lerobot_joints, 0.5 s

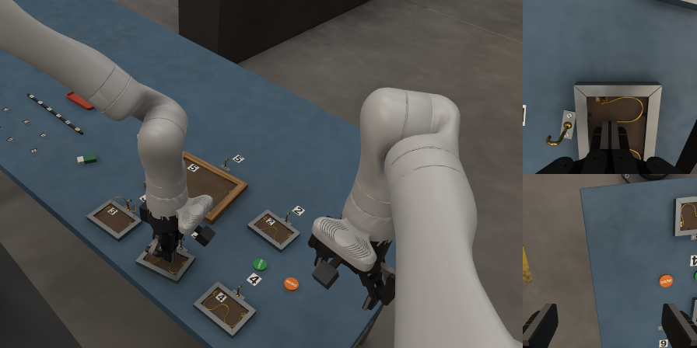R joints -44 34 -83 88 33 87 141, 456 -296 210, 0 0 -100, 0 100 0, 85. L joints 36 28 -9 104 6 48 24, 375 39 32, 0 -1 -100, -95 -32 0, 0. Camera 22 -445 807, 58 46 -67, 69 -72 11
{"right_j1.pos": -44.4, "right_j2.pos": 33.6, "right_j3.pos": -83.0, "right_j4.pos": 88.3, "right_j5.pos": 33.4, "right_j6.pos": 87.5, "right_j7.pos": 141.2, "right_grip.pos": 100, "left_j1.pos": 35.6, "left_j2.pos": 27.5, "left_j3.pos": -9.5, "left_j4.pos": 104.3, "left_j5.pos": 5.5, "left_j6.pos": 48.2, "left_j7.pos": 23.8, "left_grip.pos": 0}

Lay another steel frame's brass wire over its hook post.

{"right_j1.pos": -44.4, "right_j2.pos": 33.6, "right_j3.pos": -83.0, "right_j4.pos": 88.3, "right_j5.pos": 33.3, "right_j6.pos": 87.5, "right_j7.pos": 141.2, "right_grip.pos": 100, "left_j1.pos": 35.5, "left_j2.pos": 27.0, "left_j3.pos": -9.6, "left_j4.pos": 103.7, "left_j5.pos": 5.4, "left_j6.pos": 49.5, "left_j7.pos": 24.0, "left_grip.pos": 0}
